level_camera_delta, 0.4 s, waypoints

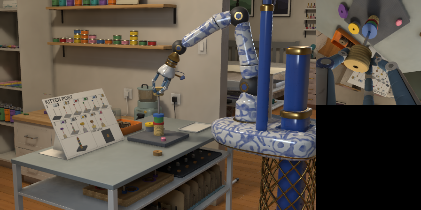R -2 354 2237, -43 89 12, -31 -2 -95, 36, tips 0 -56 150, 9 6 147, -9 6 147. Base. Camera 620, 0 19 98, 100 0 0

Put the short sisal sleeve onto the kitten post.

R500509500500500500485t500507500i498495498m502495498 B500500500
